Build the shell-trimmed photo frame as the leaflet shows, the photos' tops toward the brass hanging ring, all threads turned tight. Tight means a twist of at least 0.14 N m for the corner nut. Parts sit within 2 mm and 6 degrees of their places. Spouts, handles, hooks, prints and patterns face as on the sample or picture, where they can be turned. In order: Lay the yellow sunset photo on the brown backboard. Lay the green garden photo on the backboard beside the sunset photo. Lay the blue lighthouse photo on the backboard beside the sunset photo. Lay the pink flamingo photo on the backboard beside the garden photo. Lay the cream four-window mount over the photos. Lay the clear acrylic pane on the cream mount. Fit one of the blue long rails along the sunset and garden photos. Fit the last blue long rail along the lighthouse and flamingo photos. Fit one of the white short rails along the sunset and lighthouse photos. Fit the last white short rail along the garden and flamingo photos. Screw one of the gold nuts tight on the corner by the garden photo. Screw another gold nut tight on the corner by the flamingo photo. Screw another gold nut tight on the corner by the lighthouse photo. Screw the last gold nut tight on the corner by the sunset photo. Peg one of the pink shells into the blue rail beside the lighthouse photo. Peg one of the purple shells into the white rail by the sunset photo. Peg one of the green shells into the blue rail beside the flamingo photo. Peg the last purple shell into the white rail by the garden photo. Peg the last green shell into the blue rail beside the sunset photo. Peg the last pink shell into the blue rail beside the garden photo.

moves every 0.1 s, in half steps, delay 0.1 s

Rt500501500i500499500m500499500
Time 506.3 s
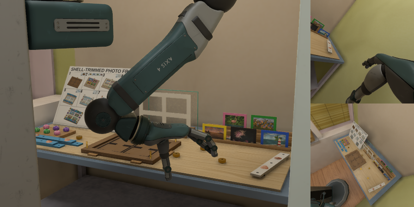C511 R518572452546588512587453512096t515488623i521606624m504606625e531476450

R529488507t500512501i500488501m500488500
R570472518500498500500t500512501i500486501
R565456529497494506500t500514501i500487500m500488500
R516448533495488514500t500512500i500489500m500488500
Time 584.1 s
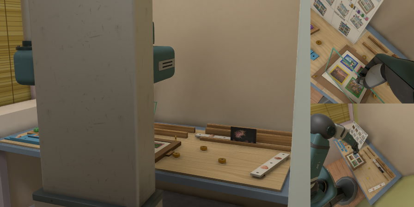C511 R475562594470587460540549577000t516539624i519551625m504549625e482428544

R503500500
Rt501523490i496485493
hold
hold
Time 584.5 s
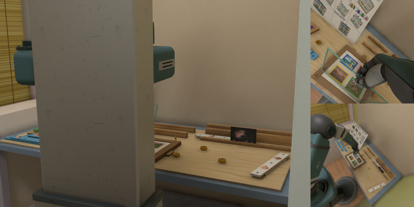C511 R475562594470587460540549577000t517538624i521550625m504550625e482428544

R501502499497498500500t502523490i501486494
R504504498493494499500
R504506498490490499500
R503506500492490500500i494485493
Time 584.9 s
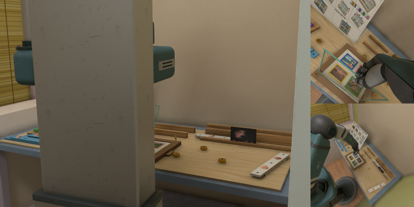C511 R476563594472586457538551577000t517538624i526548625m504551626e482429544

hold
hold
R501500499500500500500i499487494
hold
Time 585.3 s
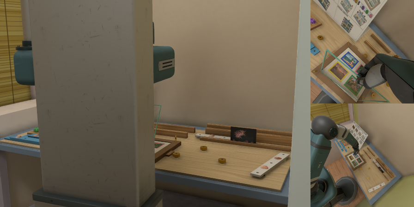C511 R476564593474584453535553577000t515538624i520550625m504551626e482430545

hold
hold
R507512517486506501500
R512522532477512501500
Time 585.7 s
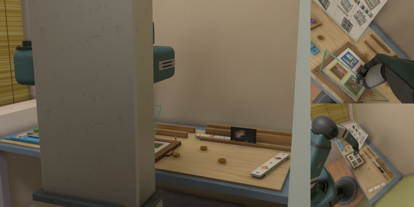C511 R476564593474584453535554576000t515538624i522549625m504551626e482431545

R510524528482510500500
R506516511
R501506499t504524489i497486493
R500502497
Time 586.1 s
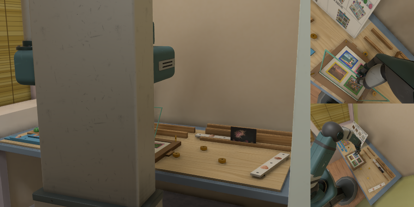C511 R478568597470579446539562568000t515538624i523549625m504551626e483439551

R500502500500500500500
Rt503524490i495485493
Rt502518493i495488494m501494497
Rt501506498i499496498m500498499
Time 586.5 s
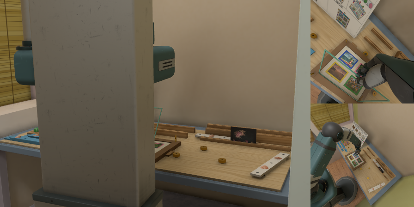C511 R478568597470579446539562568000t516538624i523549625m504550625e483439551

Rt501499500i503501500m500501500
Rt500497500i501503500m499503500
Rt500496500i502505500m500505500
Rt499494500i500511500m500510500
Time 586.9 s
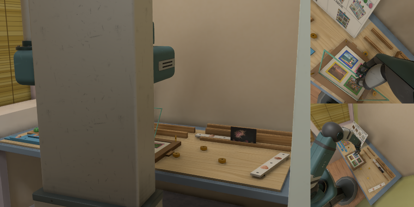C511 R478568597470579446539562568004t516534624i526552625m504554625e483439551

Rt499498500i498508500m500507500
Rt499501500i496505501
hold
Ri497500500
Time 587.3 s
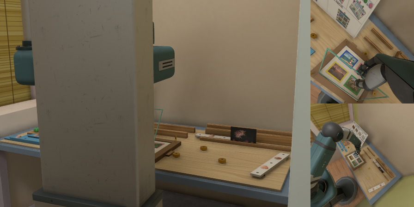C511 R478568597470579446539562568013t515533624i523561626m504561626e483439551

R503500503
R509504517
R516512533
R521528543503500500500
